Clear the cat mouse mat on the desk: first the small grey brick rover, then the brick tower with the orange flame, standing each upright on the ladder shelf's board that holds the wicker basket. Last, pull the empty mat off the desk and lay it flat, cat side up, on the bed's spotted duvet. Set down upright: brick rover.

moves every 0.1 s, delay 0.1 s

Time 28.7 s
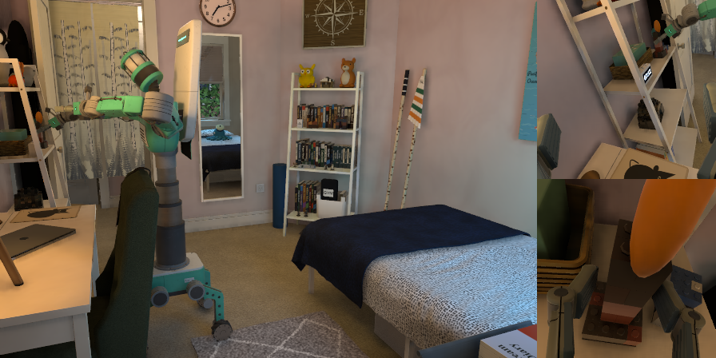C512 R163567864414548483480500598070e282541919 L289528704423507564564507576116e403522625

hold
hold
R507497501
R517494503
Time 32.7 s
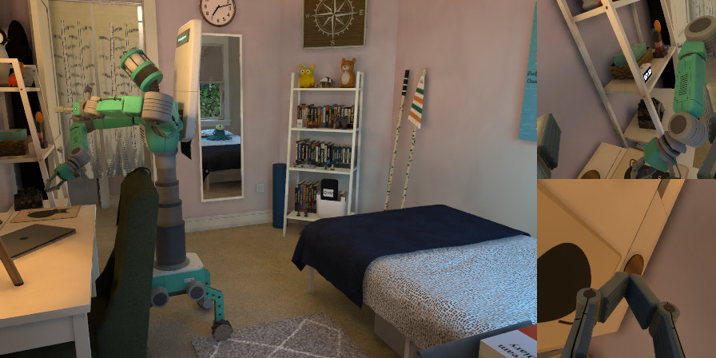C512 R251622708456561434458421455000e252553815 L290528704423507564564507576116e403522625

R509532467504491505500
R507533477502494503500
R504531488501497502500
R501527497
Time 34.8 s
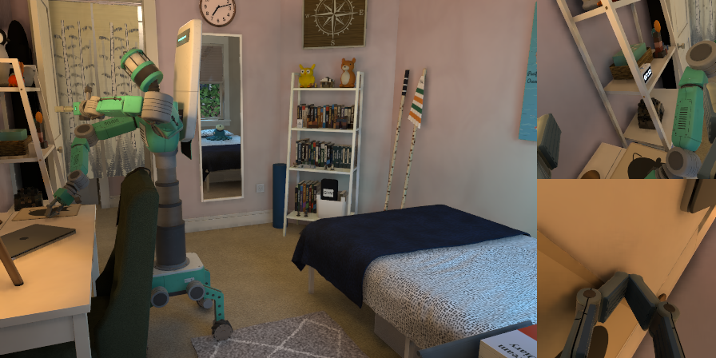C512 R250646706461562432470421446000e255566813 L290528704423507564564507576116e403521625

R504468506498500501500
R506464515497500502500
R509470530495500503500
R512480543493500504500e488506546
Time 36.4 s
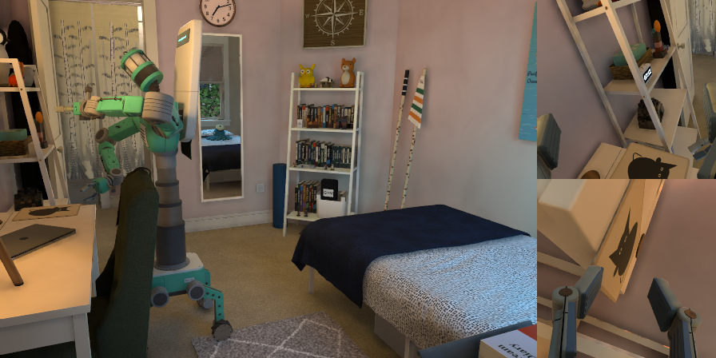C512 R265643771453525415488403478046e260580879 L290528704423507564564507576116e403522625

R498512507499500501500
hold
hold
R500499500500500500500
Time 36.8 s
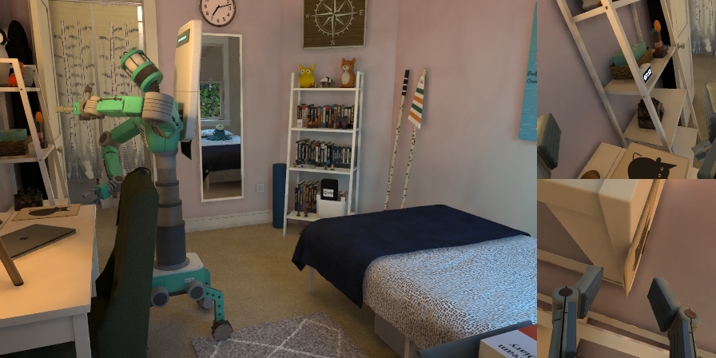C512 R265647773453523415489403480046e261583880 L290528704423507564564507576116e403522625

hold
R500499499
R497500492
R492502484
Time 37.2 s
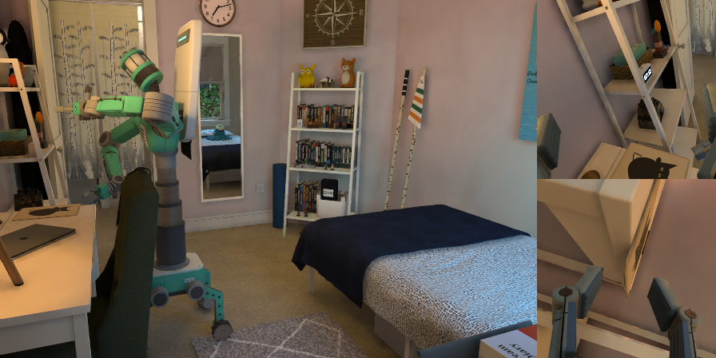C512 R264648773453523415489403480046e261583878 L290528704423507564564507576116e403522625

R491502480500499500500
R491501481
R493500484
R494499488
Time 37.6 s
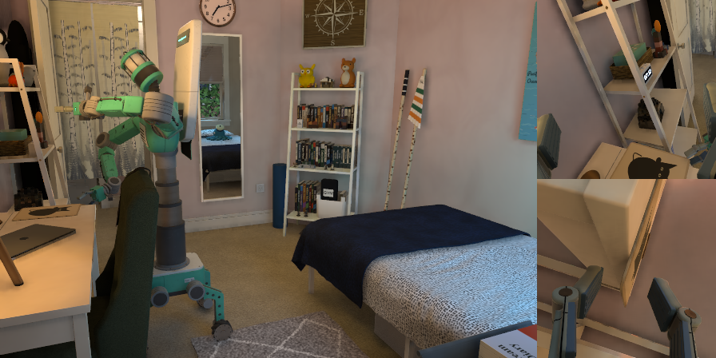C512 R260649764454523414490403480046e259584871 L289528704423507564564507576116e403522625

R497499494
hold
hold
R501499501500500500460
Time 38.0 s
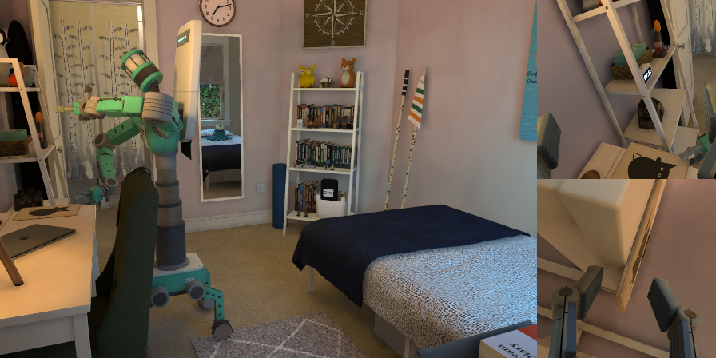C512 R259649762454523414489403480046e258584870 L290528704423507564564507576116e403522625

R500499501500500500460
R500498501500500500460
hold
R501499501500500500465
hold
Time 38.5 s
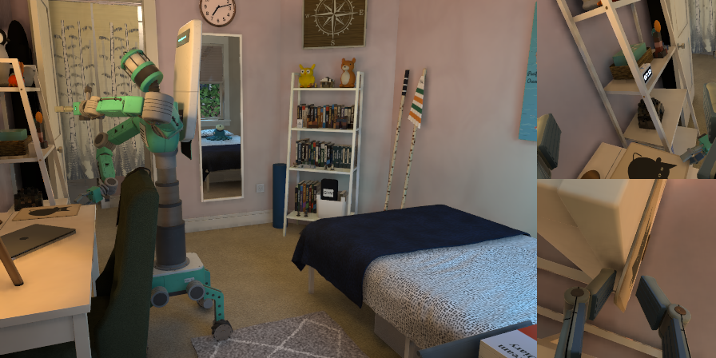C512 R259649762454523414489403480004e258584870 L290528704423507564564507576116e403522625

hold
hold
R502498502
R508492505
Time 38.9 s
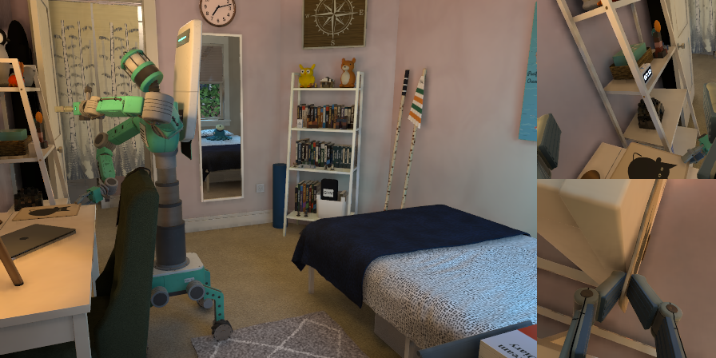C512 R259649762454523414489403480003e258584870 L290528704423507564564507576116e403522625

R515485509
R522478514
R528473517
R531471518
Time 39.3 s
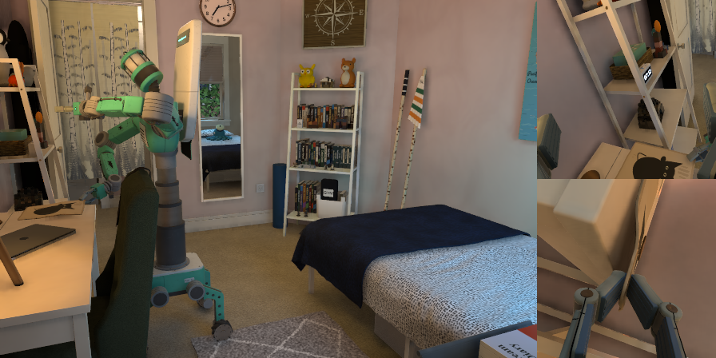C512 R266642766454523414489403479003e259581875 L290528704423507564564507576116e403522625

R531472518e506497518
R530472517
R530473516
R525477514
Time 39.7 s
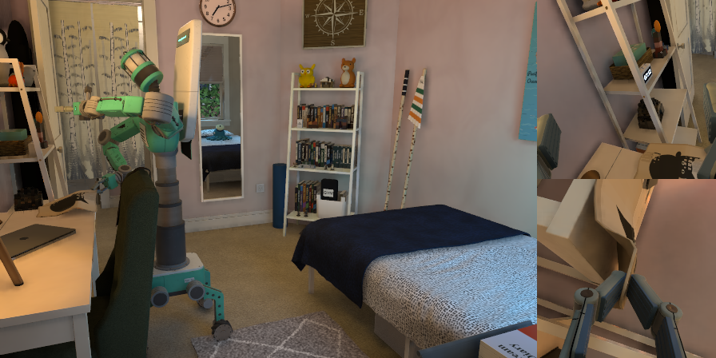C512 R280630773454524414489403479003e261580882 L290528704423507564564507576116e403522625

R518482511
R510490506
hold
hold
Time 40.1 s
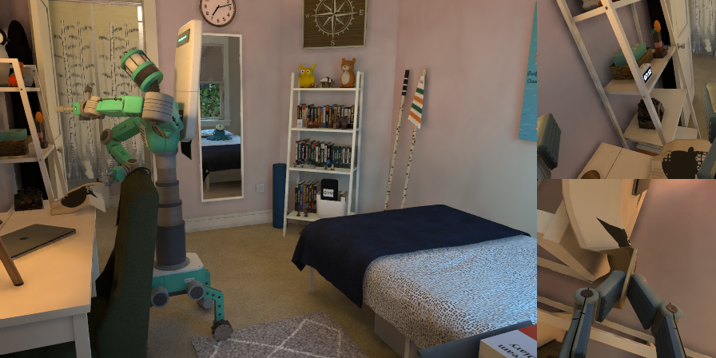C512 R286625777454523414489403479003e262580884 L290528704423507564564507576116e403522625

hold
hold
hold
hold
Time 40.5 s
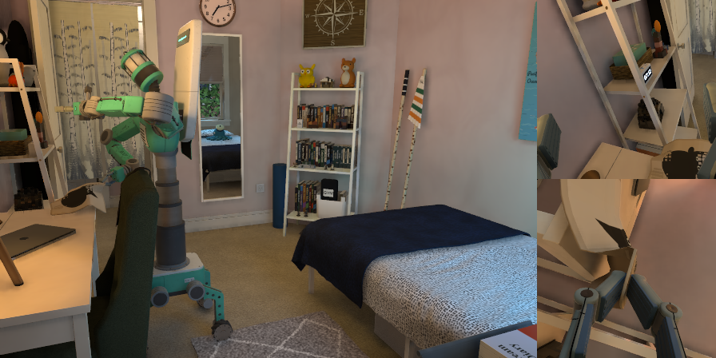C512 R286625777454523414489403480003e262580884 L290528704423507564564507576116e403522625

R501499500
hold
hold
R500499501
hold
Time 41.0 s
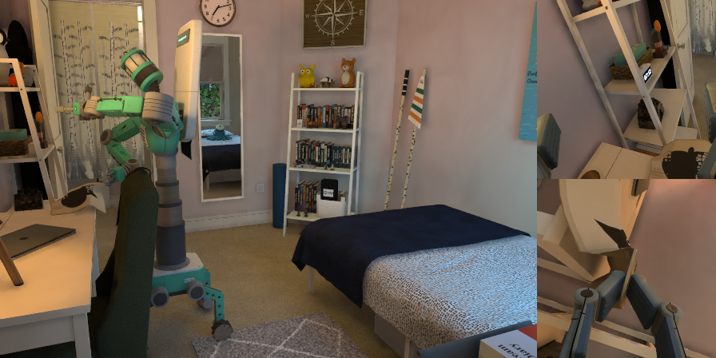C512 R286625777454523414489403480003e262580884 L290528704423507564564507576116e403522625

B497501497
B492502491
B486502484
B481503477
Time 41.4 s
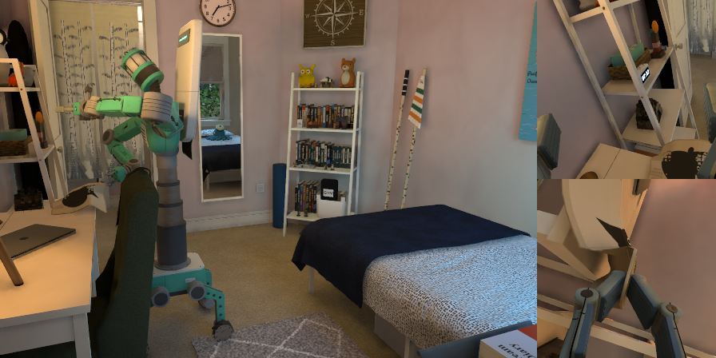C512 R289625779452523415489403480003e268580887 L290528706425507566566507575116e402522625

B475504471
B470505465
B465506458
B460508453
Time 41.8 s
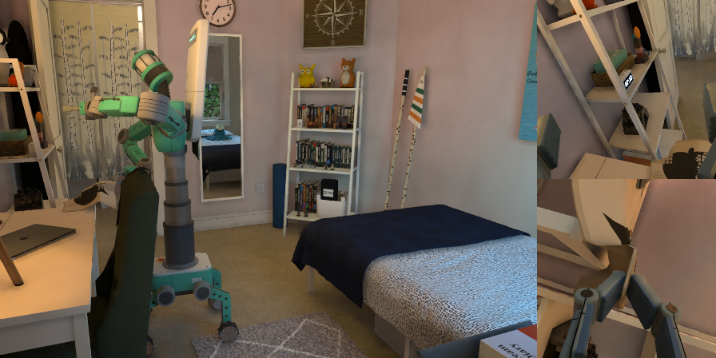C512 R302625790443523421487403481003e292580900 L296528718432507573574507567116e398522625

B455509447
B451509442
B448510437
B444511433
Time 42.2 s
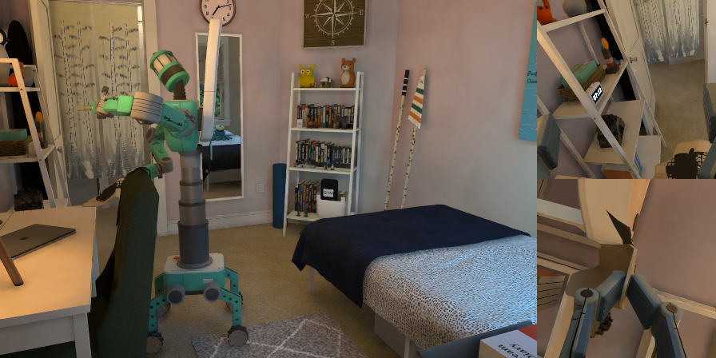C512 R325625805431523432484403484003e334580914 L307528735446507584584507554116e392522625

B440512429
B438513426
B435514423
R501498498500500501500 B433515421
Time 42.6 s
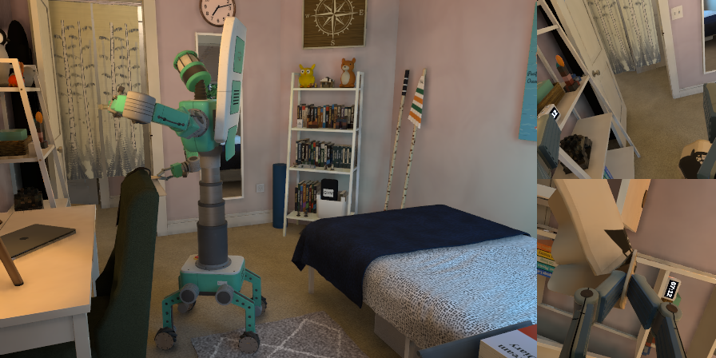C512 R359625818417523449480403488003e392580922 L325528754466507594594507533116e384522628

B432515418
B430515416
B429515416
B429516415
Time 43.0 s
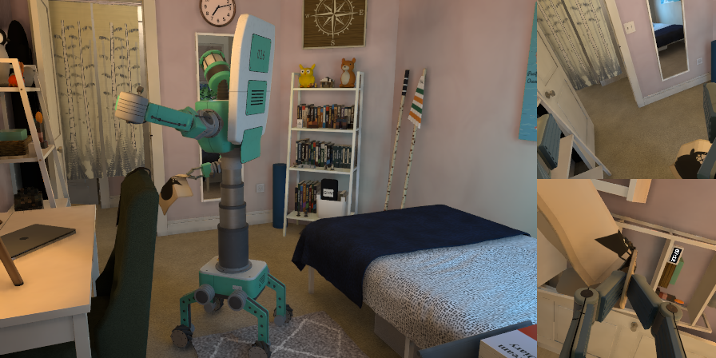C512 R399625823407522471479403493003e457580916 L350528769490507599599507509116e376522632

B429516415
B430515416
B431515417
B432515419
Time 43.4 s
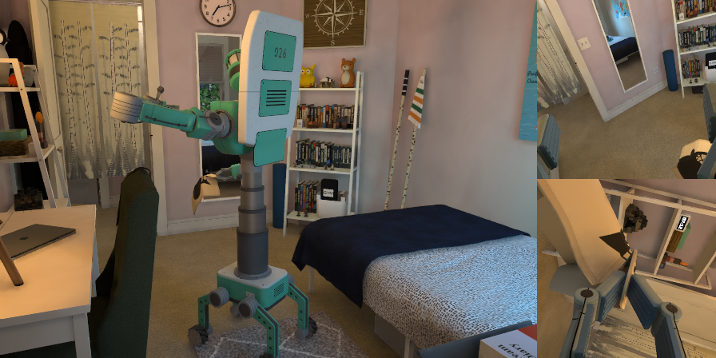C512 R440625817403522496478403499003e519580892 L379528778516507598598507483116e369522639

B434514421
B437513424
R499499499 B439513427
B441512430
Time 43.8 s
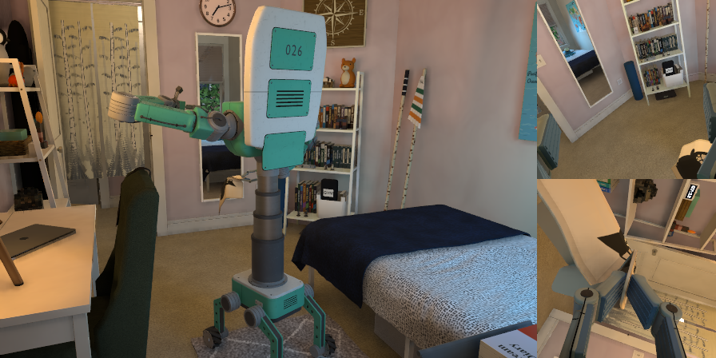C512 R475625804404522519478403504003e569580858 L406528779538507592592507461116e364522646

B445511435
B449510439
B453509444
B458508450
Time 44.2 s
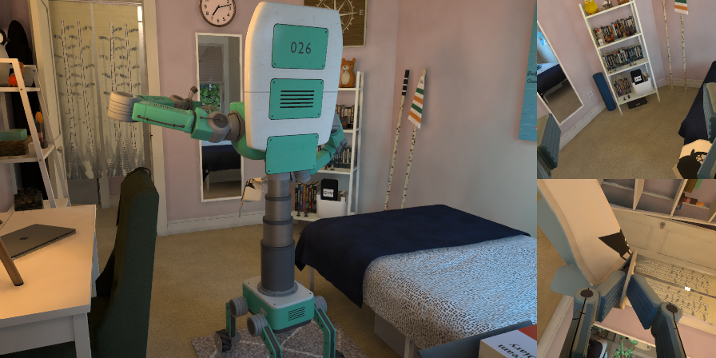C512 R500625787410522536479403508003e603580823 L428528775555507583583507445116e362522653

B463507455
B467506461
B472505467
B478504473
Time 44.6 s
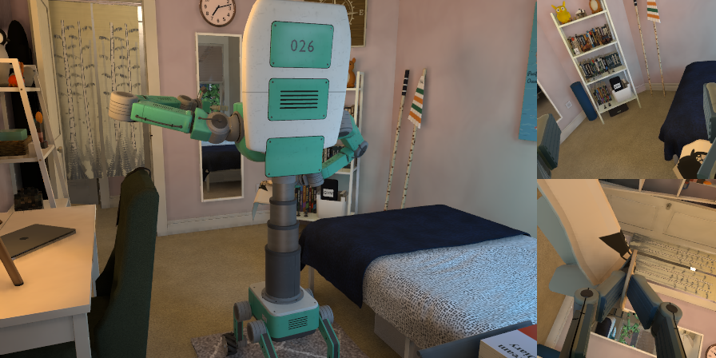C512 R514625773415522547480403510003e621580797 L441528771565507576576507435116e361522658

B483503480
B489502487
B494501493
hold
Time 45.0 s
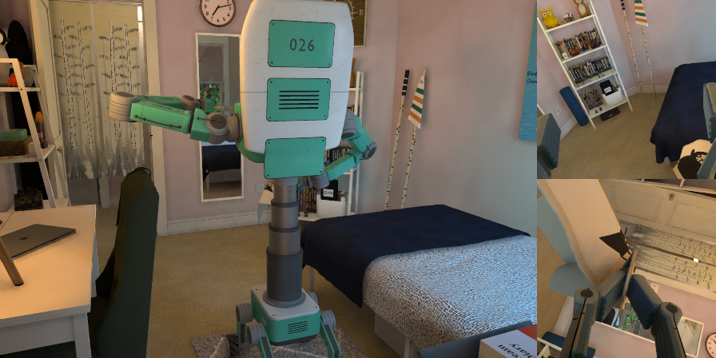C512 R518625768417523551480403511003e626580786 L445528768568507573573507432116e360522660

hold
hold
hold
R503498499
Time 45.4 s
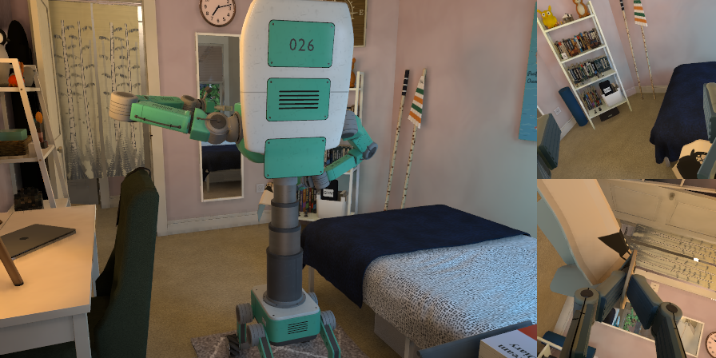C512 R518625768417523551480403511003e626580786 L445528769568507573573507432116e360522659

R512498501500503502500
R524498504500507504500
R539498506500511506500
R550497507501514508500
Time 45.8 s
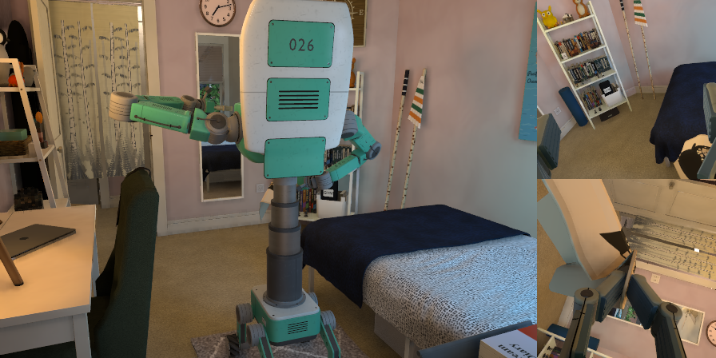C512 R528624770421519558486402513003e634579782 L445528769568507573573507432116e360522659

R556497506501515508500
R557497506501516507500
R557497505500516507500e533490471
R557498503500516506500e530489471
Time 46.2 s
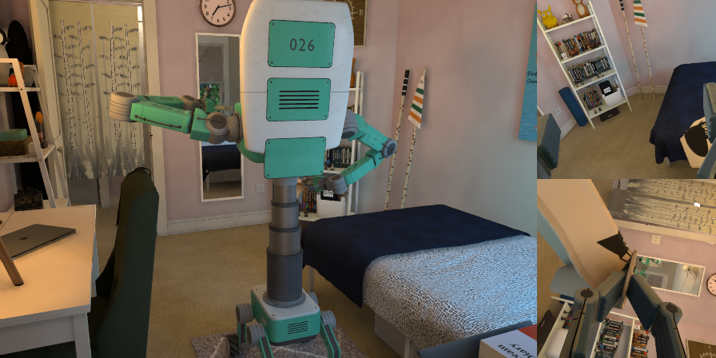C512 R552624772435511575500401515003e650575770 L445528769568507573573507432116e360522659

R557498501500517505500e527487474
R557498500499517504500
R557499498499517503500
R556499497499517503500
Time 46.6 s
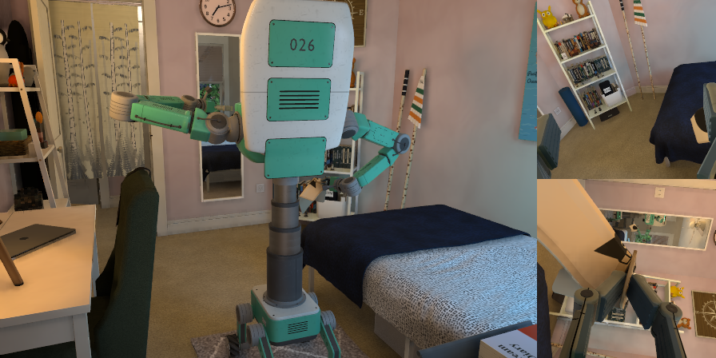C512 R577623773454509588509402515003e661568758 L445528769568507573573507432116e360522659

R556498496498517503500
R557498495497517503500
R557499493497518502500
R556499492496518502500
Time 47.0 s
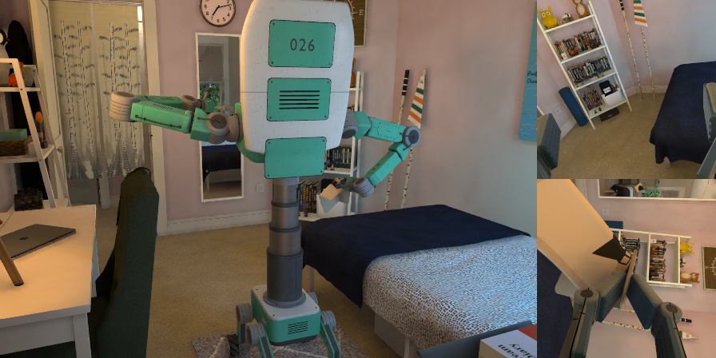C512 R602623770478512597517403516003e668559749 L446528769568507573573507432116e360522660

R556499491495518502500
R556500490495518502500
R555500488495517502500
R555499488495517502500e509473476
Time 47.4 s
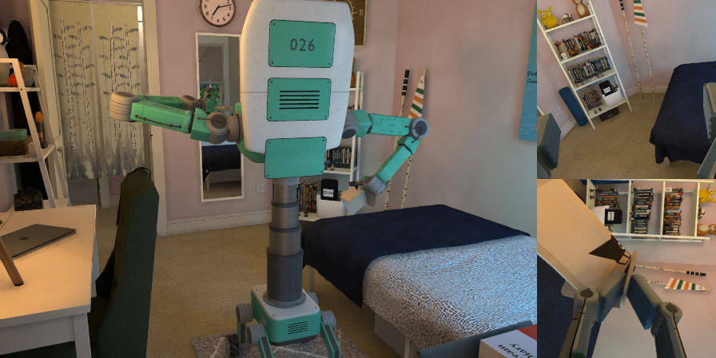C512 R626623766502519598525405518003e673548738 L446528769568507573573507432116e360522660

R555499487494518503500e506470475
R555499486494518503500e505469473
R555499486494518503500e502471473
R555499486495518504500e501469475
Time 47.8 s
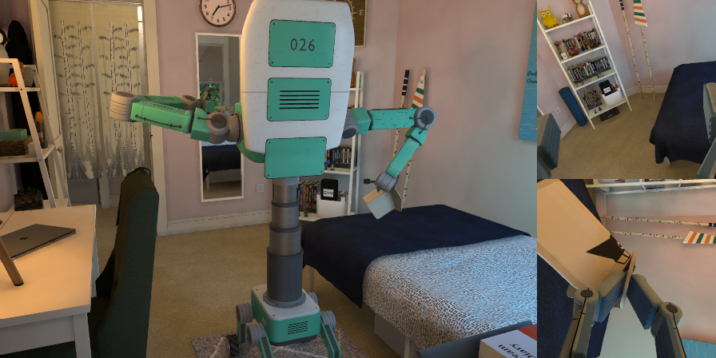C512 R651624761527529592534408519003e675535726 L446528769568507573573507432116e360522660

R554500485495518505500e499471476
R554499485495518504500e497474477
R554499484495518504500e496476479
R554500484496518505500e496478481
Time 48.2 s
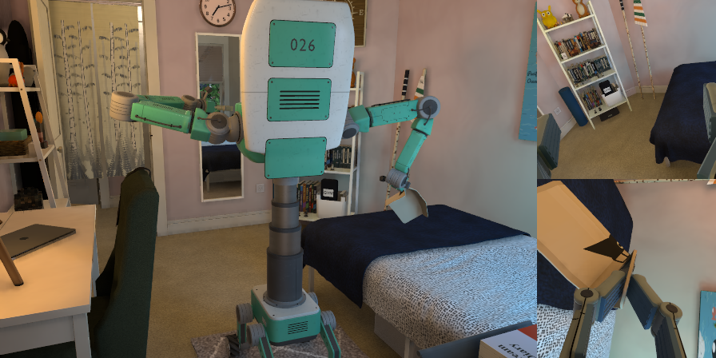C512 R675624755548538579545412515003e674523716 L446528769568507573573507432116e360522660

R554500484497518505500e495482484
R554500484497519505500e495485487
R553500484498519505500e496488489
R553500484498519505500e497491492
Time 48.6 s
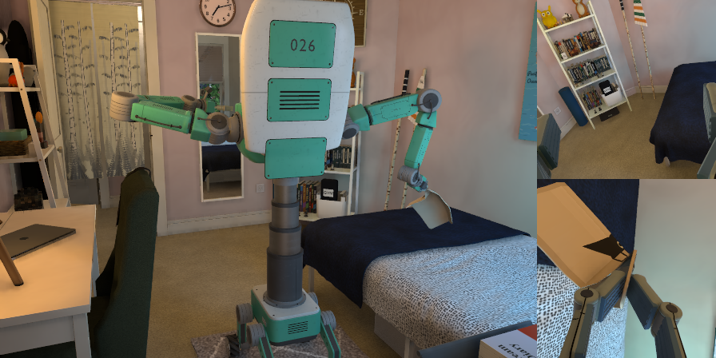C512 R699625748564545562555416504003e672516710 L446528769568507573573507432116e360522660

R553500483498518505500e498495495
R553500483499518504500e499497498
R553501483500519504500
R552501483500519504500
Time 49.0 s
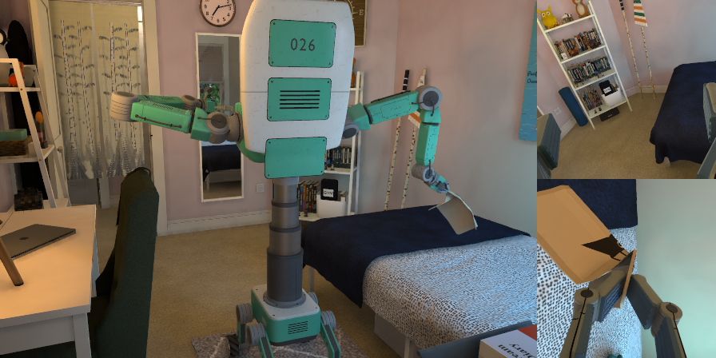C512 R722626741575551541560421489003e672515709 L446528769568507573573507432116e360522660

R552501482500519504500
R551502482500519504500e503509512
R551502483501519503500e504512517
R551502482501519503500e505516520
